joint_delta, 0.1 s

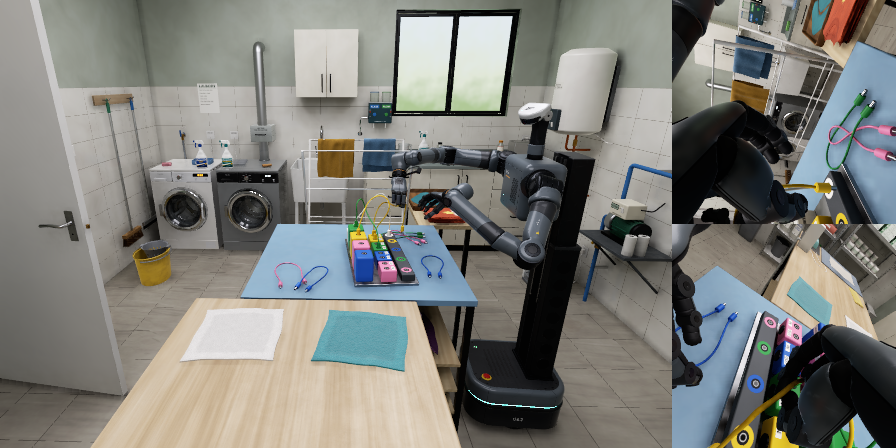R joints 87 38 -68 80 109 -62 -29, 615 66 207, 1 0 -100, 9 100 0, 0, tips 14 41 106, 24 46 108, 6 45 64, -14 42 56. L joints 16 44 -11 123 -111 57 124, 501 62 187, 63 -16 -76, -7 96 -26, 45, tips 17 -16 124, 26 -78 125, 6 -78 124, -15 -78 121. Torso joints 704. Base. Camera 741 1763 736, 9 -94 -34, -100 -10 0

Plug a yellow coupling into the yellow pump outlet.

Rt504509496i499490493m500500500r500499501 L500500500500500500500501t500500500i500500500m500500500r500500500
